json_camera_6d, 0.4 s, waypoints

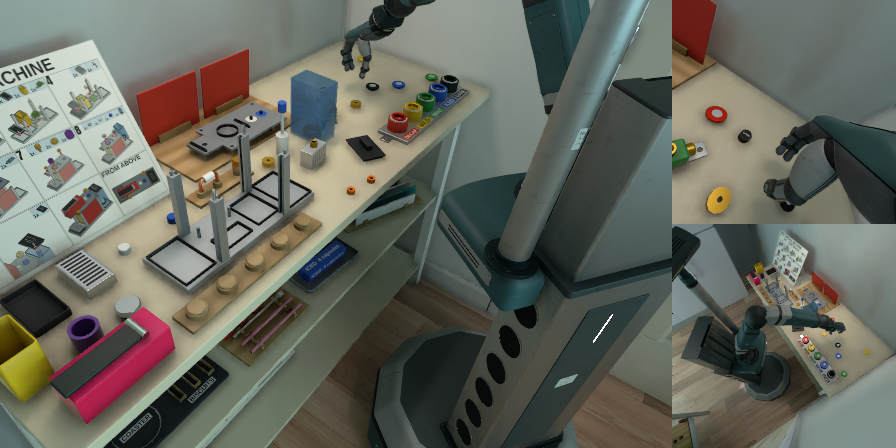R 52 -401 1291, -7 74 67, -58 -57 58, 37, tips 15 21 124, 24 73 125, 7 74 125. Base. Camera 1471, 7 -74 -66
{"arm": {"position": [0.052, -0.401, 1.291], "rotation": [-0.814, 0.346, -0.467, -0.578, -0.572, 0.583], "gripper": 0.037, "thumb": [0.015, 0.021, 0.124], "index": [0.024, 0.073, 0.125], "middle": [0.007, 0.074, 0.125]}, "base": [0.000, 0.000, 0.000]}

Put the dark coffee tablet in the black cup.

{"arm": {"position": [-0.022, -0.385, 1.302], "rotation": [-0.759, 0.396, -0.517, -0.648, -0.542, 0.536], "gripper": 0.037, "thumb": [0.014, 0.021, 0.124], "index": [0.024, 0.073, 0.125], "middle": [0.007, 0.074, 0.125]}, "base": [0.000, 0.000, 0.000]}
